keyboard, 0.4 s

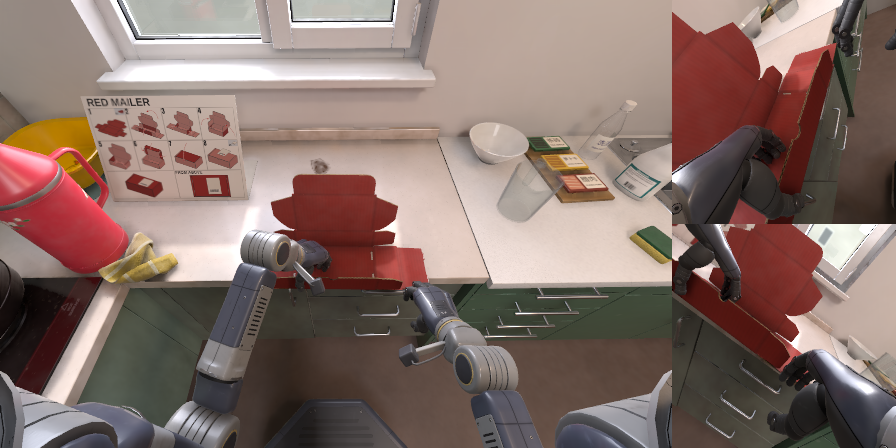R 176 647 251, -11 97 24, -9 -25 96, 45, tips 15 17 124, 21 77 125, 4 77 126, -12 77 122, -28 79 109. L -60 646 337, -11 99 -6, -65 -12 -75, 63, tips 16 -9 125, 20 -89 125, 4 -85 125, -12 -82 121, -27 -84 110. Base. Head 0 52. Camera 1468, 0 79 62, 100 0 0

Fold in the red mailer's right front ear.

R> a12 r14 s5 k4 q7 j4 L> x1
